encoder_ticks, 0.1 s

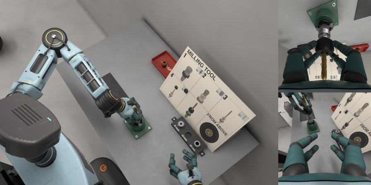R joints -18 38 28 124 -82 81 -145, 398 -250 201, 37 79 -50, 91 -42 0, 33, tips 18 -25 131, 19 24 131, -19 25 131, -19 -25 131. L joints 98 33 -105 129 -120 69 168, 409 21 168, 42 -20 -89, 44 90 0, 35, tips 19 25 130, 19 -26 131, -19 -23 130, -19 22 130. Torso joints 780. Base. Camera 169 -318 1189, 28 35 -89, 74 -67 -4
1846,2477,2361,3458,1111,2971,402,33,18,-25,131,19,24,131,-19,25,131,-19,-25,131,3157,2427,848,3517,682,2837,3954,35,19,25,130,19,-26,131,-19,-23,130,-19,22,130,780,0,0,2048

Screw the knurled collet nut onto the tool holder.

1844,2476,2361,3457,1110,2970,399,34,18,-25,131,19,24,131,-19,24,131,-19,-25,131,3111,2423,828,3507,621,2827,3966,20,19,16,128,21,-10,126,-17,-12,127,-17,12,127,781,0,0,2048
